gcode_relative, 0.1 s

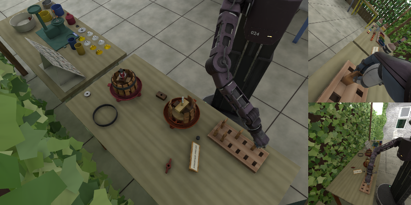R 480 155 97, 0 0 -100, 33 94 0, 4, tips 12 32 104, 20 48 106, 5 49 105, -8 33 54, -17 33 48. Base. Camera 1018 -85 1082, -47 -28 -83, -42 91 -7

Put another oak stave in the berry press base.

G91 G1 X0.3 Y0.3 Z6.7 A0.0 B0.0 C0.0 S0.0
